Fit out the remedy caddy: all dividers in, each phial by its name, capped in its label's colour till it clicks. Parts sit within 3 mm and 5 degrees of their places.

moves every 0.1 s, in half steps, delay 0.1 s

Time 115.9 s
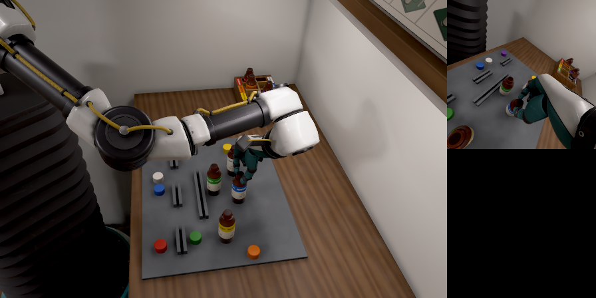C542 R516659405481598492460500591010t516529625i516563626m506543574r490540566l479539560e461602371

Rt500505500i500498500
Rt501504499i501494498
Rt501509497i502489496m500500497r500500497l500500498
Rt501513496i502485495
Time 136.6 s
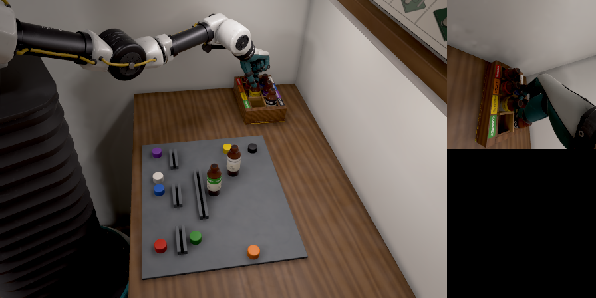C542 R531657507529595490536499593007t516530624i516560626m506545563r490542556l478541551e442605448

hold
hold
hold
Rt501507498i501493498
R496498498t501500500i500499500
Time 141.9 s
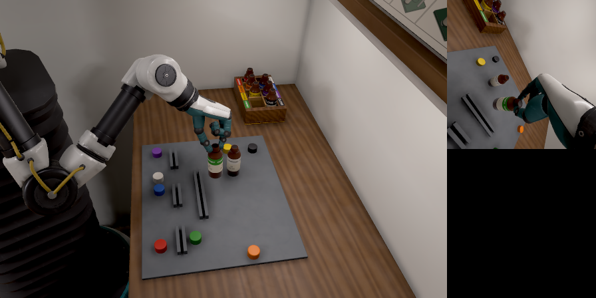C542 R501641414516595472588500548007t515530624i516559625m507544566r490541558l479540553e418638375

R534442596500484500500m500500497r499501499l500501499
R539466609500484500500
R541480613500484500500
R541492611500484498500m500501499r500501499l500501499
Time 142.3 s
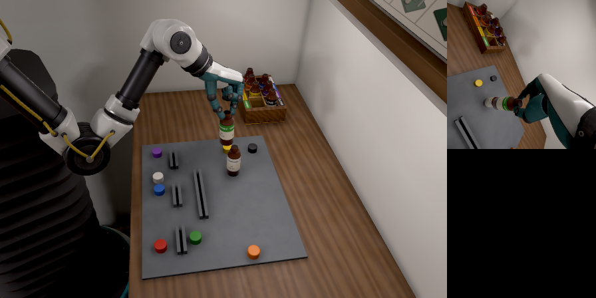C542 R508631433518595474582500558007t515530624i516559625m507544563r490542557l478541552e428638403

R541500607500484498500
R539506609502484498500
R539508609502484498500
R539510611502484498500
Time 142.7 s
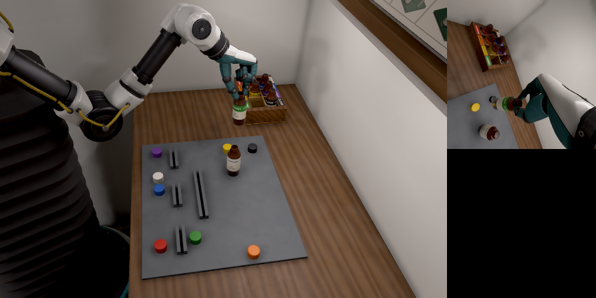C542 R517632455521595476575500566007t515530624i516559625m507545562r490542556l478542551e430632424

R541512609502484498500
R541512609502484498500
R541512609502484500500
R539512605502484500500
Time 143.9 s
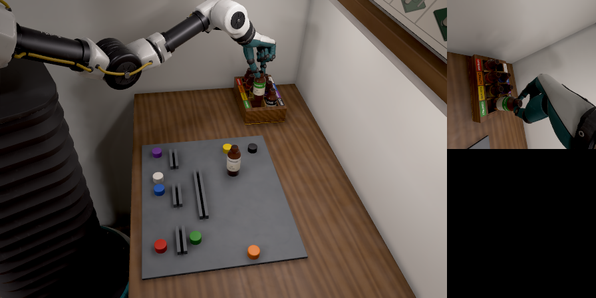C542 R533641496527595482559499581007t515530624i516559625m507545562r490542556l478542551e439610447

R498498500
R498504500498500502500
R500512500496500506500
R500520500
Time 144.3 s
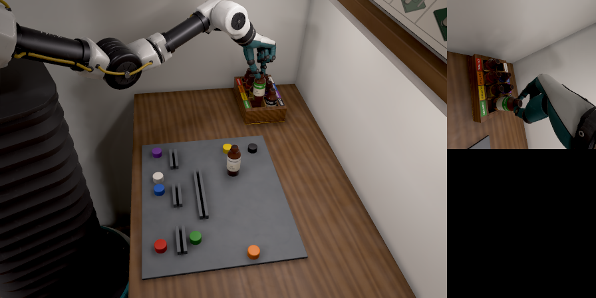C542 R533643496526595481559500581007t515530624i516559625m507545562r490542556l478542551e440610447

R498526500498500502500
R496542500
R496552500
R496548500
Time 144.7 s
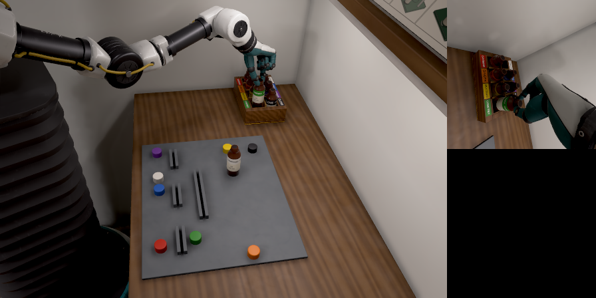C542 R533650496524595480559502581007t515530624i516559625m507545562r490542556l478542551e440609447

R496536500
R496522500
R496516500
hold
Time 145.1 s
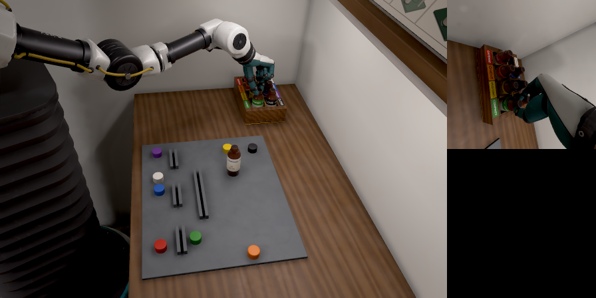C542 R533657496524595480559502581007t515530624i516559625m507545562r490542556l478542551e440610446

hold
R496500500
hold
hold
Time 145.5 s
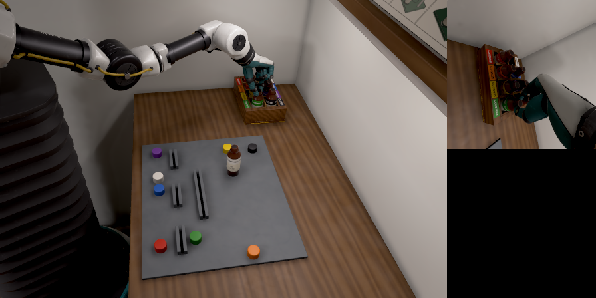C542 R533658496524595480559502581007t515530624i516559625m507545562r490542556l478542551e440610446

Rt501507498i501494498
R498498500t501500500i500500501
R498496500t500498500i500502500
R496492500t500496500i499504500
R496480500t500490500i499512499m500500502r500499502l500499501
R496466496t500490500i499514499m500499507r500497503l501497503
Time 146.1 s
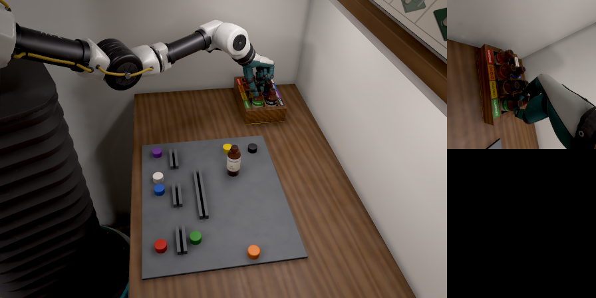C542 R533658496524595480559502581011t514527624i516562626m507545562r490542556l478542551e440610446

R488458473498500496500t501495500i500509500m500499505r500499506l501498505
R477460442496500494500i500503500m500500506r500499504
R467476410495500492500m500500506r500500503l500500502
R463488395495500492500r500500502l500500503
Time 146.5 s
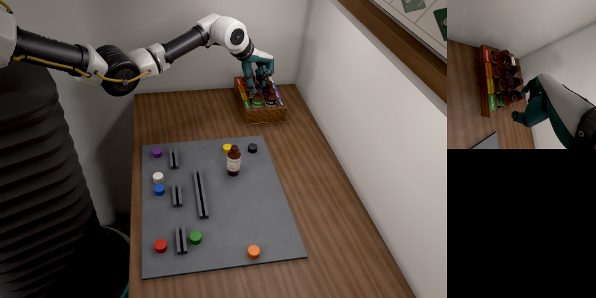C542 R532651491526594479559502581025t515519625i515575625m507544569r490540561l479539555e437615444

R461500385493500493500r500500502
R461502385493500493500r500500502
R461504385493500491500r500500502l501500502
R461504387493500491500r500500502
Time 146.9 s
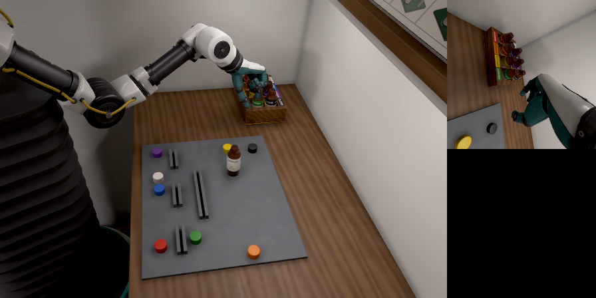C542 R525650469531592476559501581025t515519625i515574625m507544574r490540564l478539558e429630431

R459502387493500493500
R459502387495500492500
R463502393495500492500
R466502402495500492500
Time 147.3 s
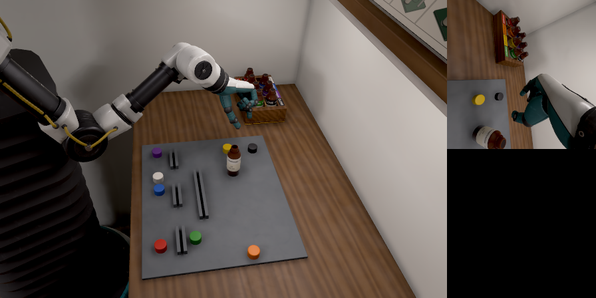C542 R518651447537589473559500581025t515519625i515574625m507544574r490540566l479539560e422640411

R474500426496500494500
R480500449
R490498477
R496498494
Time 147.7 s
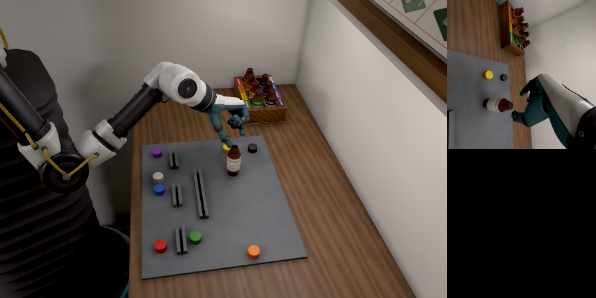C542 R513652431540587471558500581025t515519625i515574625m507544574r490540566l479539560e417642392

hold
hold
hold
R498514500t500505500i500495500
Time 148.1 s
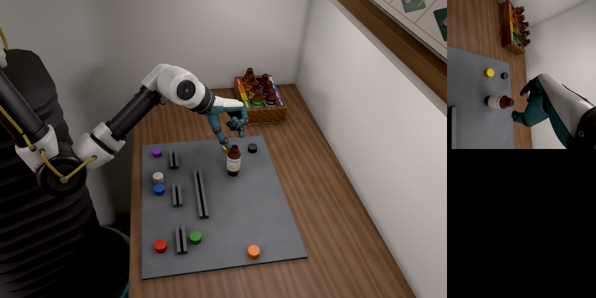C542 R512652430540587471558500581025t515519625i515574625m507544574r490540566l479539560e417642391

R498528500
R498534500t499505500i500495500
R498526502498500498500t499505500i500495500
Rt500504500i500495500
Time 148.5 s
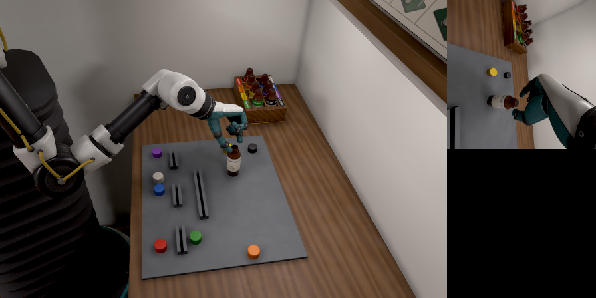C542 R512657430540587471559500581018t515524625i515570625m507544574r490540566l479539560e415643390

Rt500505500i500495500
R498498500t500505500i500495500
R498498500t500505500i500495500
Rt500505500i501495500
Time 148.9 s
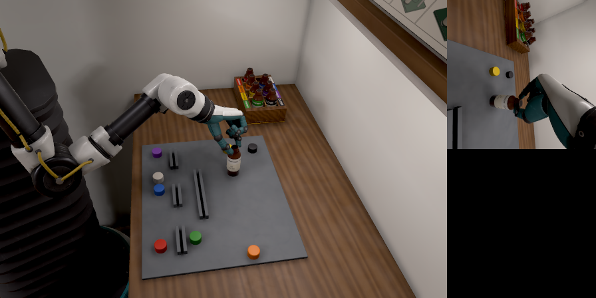C542 R512659430541586470559500581009t515530625i515564625m507544574r490540566l479539560e414643391

Rt501503499i501496499
Rt501508497i501492497m500500499r500500498l500500498
Rt501513496i502488496m500500497r500500497
Rt501513496i502488496r500500497l501500497
Rt501513496i502488496m500500497r500500497
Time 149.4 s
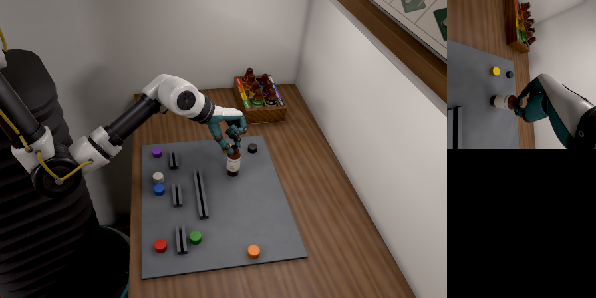C542 R512659430541586470559500581006t515532624i516561625m507544572r490540563l479539558e414643391

Rm500500497r500500497l501501497
R502486500m500500497r500500497
R506466496500502500500m500500497r500500497l500500498
R521444484m500500497r500501497l500500498
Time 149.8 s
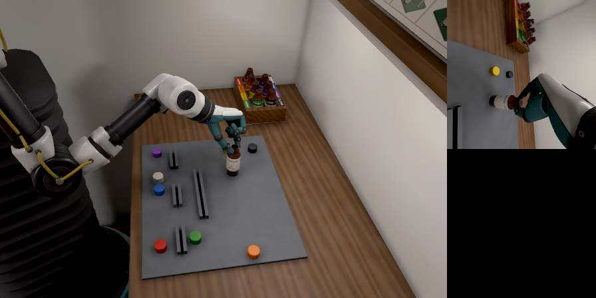C542 R513658429541586470559500581006t515532624i516561625m507544568r490540560l479540555e414643391

R542430469500502500500
R559426455500502500500m500500497l500501498
R570426446r499501498
R574426442500502500500
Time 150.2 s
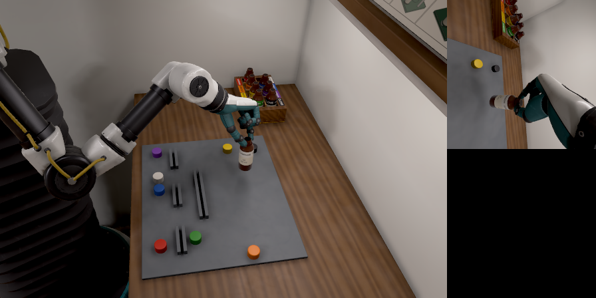C542 R521645423540587470560500580006t515532624i516562625m507544565r490541557l479540552e425638384

R574424442500504500500m500501498r500501499l500501499
R570428446
R564434451
R553444458500502500500
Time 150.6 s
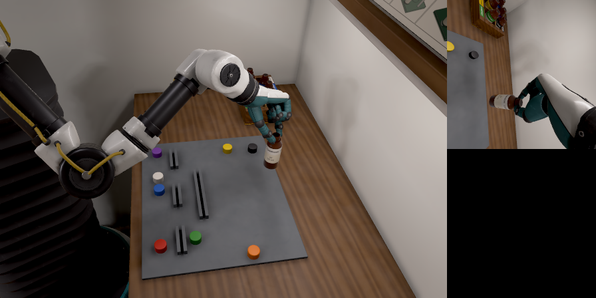C542 R536632411539587469561501579006t515532624i516562625m507545562r490542556l478541551e440626375

R538458469
R521472482
R507484493
hold
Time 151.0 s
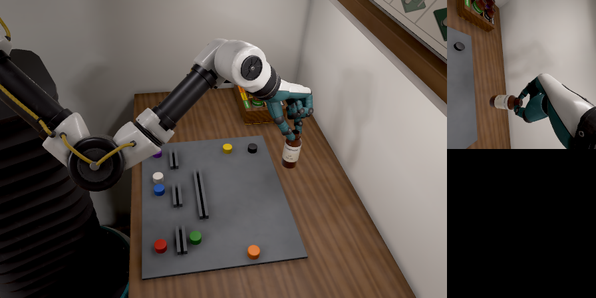C542 R544625406538587469562501578006t515532624i516562625m507545562r490542556l478542551e447618373

R496496500
hold
B500500501
B499501507
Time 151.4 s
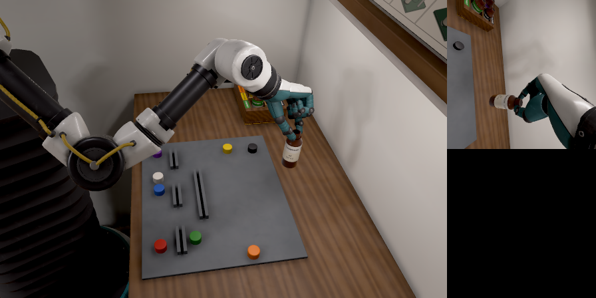C542 R544625405539587469562501578006t515532624i516562625m507545562r490542556l478542551e447618373

B498501520
B497502535
B497503549
B496504560
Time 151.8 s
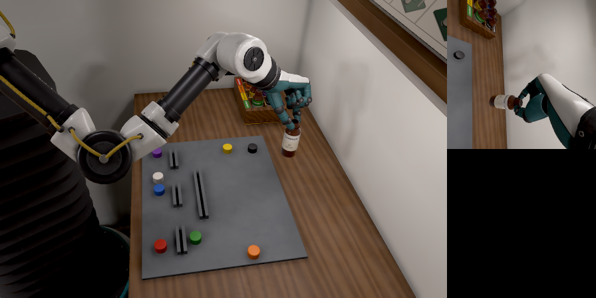C542 R544625418541587472556500583006t515532624i516561625m507545562r490542556l478542551e449618377

B495505570
B494505576
B494505577
B494505577
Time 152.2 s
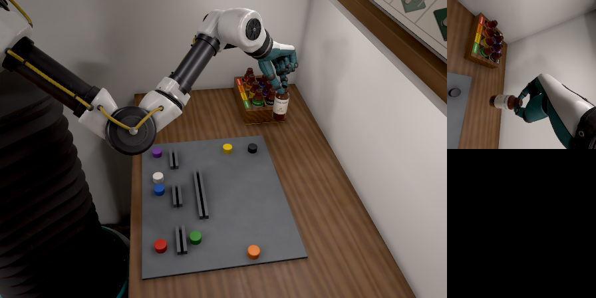C542 R541625455545587480539501592006t515532624i516562625m507545562r490542556l478542551e456618395

B494505573
B495504568
B495503558
B496503545
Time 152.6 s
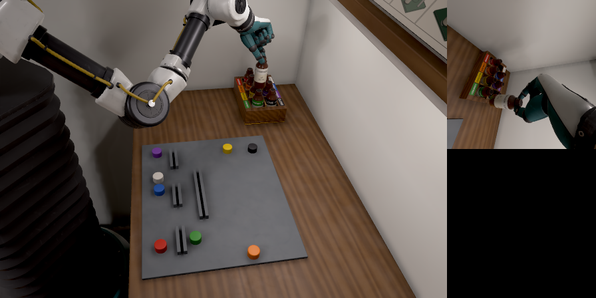C542 R530625491549587490519501598006t515532624i516562625m507545562r490542556l478542551e459618416

B498503532
B499501517
hold
hold
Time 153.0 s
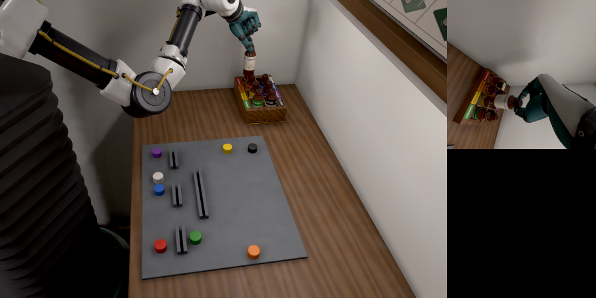C542 R524625505549587494511501599006t515532624i516562625m507545562r490542556l478542551e459618426

hold
hold
hold
hold
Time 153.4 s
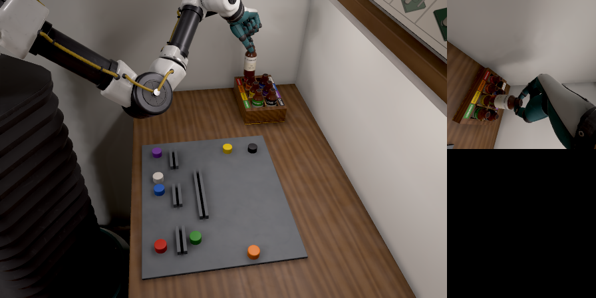C542 R525625504549587494512501599006t515532624i516562625m507545562r490542556l478542551e459618426

hold
hold
R508498515
R518502536
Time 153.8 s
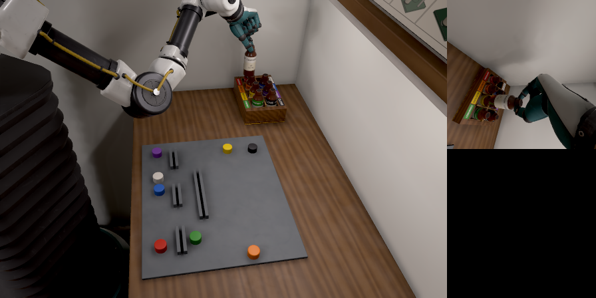C542 R525625505549587494512501599006t515532624i516561625m507545562r490542556l478542551e459618426

R529506562
R537510577
R541518586
R541530586501498498500
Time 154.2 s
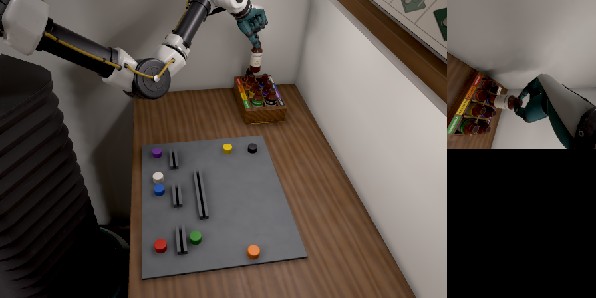C542 R531628517549587494512501599006t515532624i516562625m507545562r490542556l478542551e456617442

R533544571
R523554548
R510552525
R503538508
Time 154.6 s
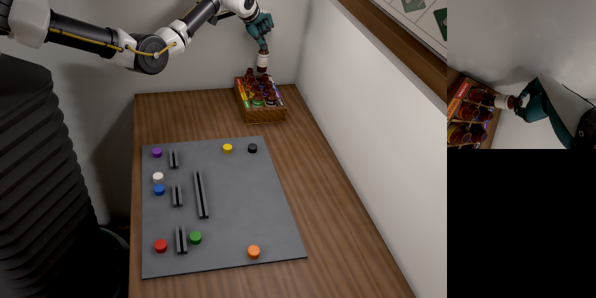C542 R538637530549587494511501599006t515532624i516562625m507545562r490542556l478542551e453609458

R499520502
hold
R496496498
hold
